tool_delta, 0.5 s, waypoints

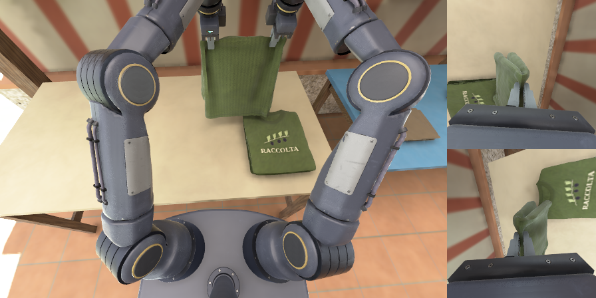R 162 319 607, -3 93 38, 6 38 -92, 7. L -41 319 595, -2 93 37, -6 -37 93, 8. Base. Camera 732, 0 86 52, 100 0 0

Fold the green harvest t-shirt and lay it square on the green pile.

R501500500500500500498 L499500500500500500498 B511383500
